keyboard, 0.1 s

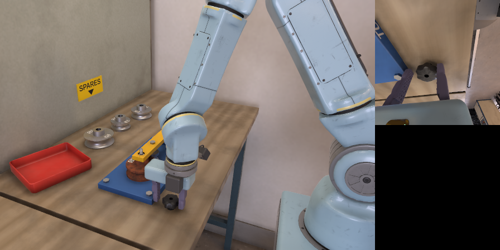R -2 425 502, 0 100 0, 93 0 -37, 51. Base. Camera 446, 2 42 91, 100 -4 0

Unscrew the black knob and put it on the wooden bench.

> d3 r7 s1
